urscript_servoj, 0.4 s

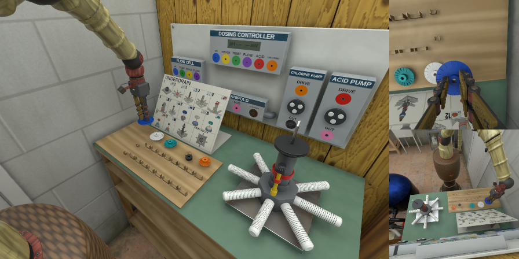R joints -20 40 28 63 0 48 36, 705 248 122, 2 1 -100, 28 96 2, 22. Torso joints 289. Base. Camera 112 -348 571, 73 39 -56, 45 -89 -3
servoj([-0.3491, 0.6919, 0.4839, 1.1003, 0.0084, 0.8391, 0.6277])
rq_move(213)
set_torso([0.289])
set_base([0.000, 0.000, 0.0000])

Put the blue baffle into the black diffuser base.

servoj([-0.2085, 0.5055, 0.5278, 1.2650, -0.0022, 0.8314, 0.5563])
rq_move(229)
